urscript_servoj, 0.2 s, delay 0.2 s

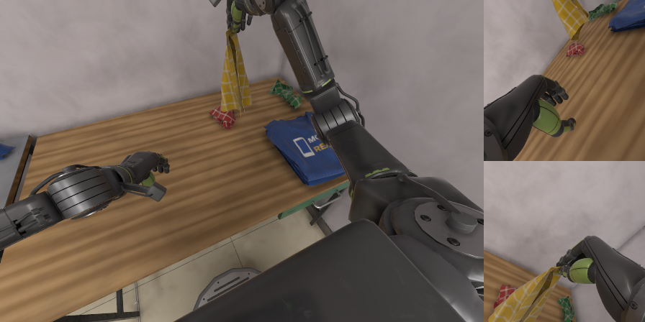R joints 68 31 -25 95 24 -84 26, 651 -269 1206, 51 -4 -86, 86 -8 51, 0, tips 14 46 124, 23 55 127, 4 44 123, -12 47 121, -28 49 109. L joints 72 43 -82 130 36 -69 61, 434 52 952, 16 -8 -98, -85 49 -18, 40, tips 15 -20 124, 21 -74 125, 4 -74 125, -13 -75 122, -28 -77 109. Torso joints 423. Base. Head -25 52. Camera 92 -32 1384, 56 -26 -79, -42 -91 0
servoj([1.1954, 0.5375, -0.4309, 1.6509, 0.4206, -1.4730, 0.4590]) # right
rq_move(255) # right
set_thumb([0.014, 0.046, 0.124]) # right
set_index([0.023, 0.055, 0.127]) # right
set_middle([0.004, 0.044, 0.123]) # right
set_ring([-0.012, 0.047, 0.121]) # right
set_little([-0.028, 0.049, 0.109]) # right
servoj([1.2486, 0.7551, -1.4271, 2.2621, 0.6367, -1.2041, 1.0578]) # left
rq_move(150) # left
set_thumb([0.015, -0.020, 0.124]) # left
set_index([0.021, -0.074, 0.125]) # left
set_middle([0.004, -0.074, 0.125]) # left
set_ring([-0.013, -0.075, 0.122]) # left
set_little([-0.028, -0.077, 0.109]) # left
set_torso([0.423])
set_base([0.000, 0.000, 0.0000])
set_head([-0.4378, 0.9069])

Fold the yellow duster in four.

servoj([1.1869, 0.5584, -0.4142, 1.7095, 0.4318, -1.5059, 0.4700]) # right
set_thumb([0.021, 0.086, 0.100]) # right
set_index([0.019, 0.027, 0.114]) # right
set_middle([0.005, 0.038, 0.119]) # right
set_little([-0.028, 0.050, 0.109]) # right
servoj([1.2506, 0.7552, -1.4259, 2.3079, 0.6173, -1.2412, 1.0848]) # left
rq_move(149) # left
set_thumb([0.015, -0.019, 0.124]) # left
set_index([0.021, -0.075, 0.125]) # left
set_middle([0.005, -0.075, 0.125]) # left
set_ring([-0.013, -0.074, 0.122]) # left
set_little([-0.027, -0.077, 0.109]) # left
set_base([-0.048, 0.089, 0.0036])
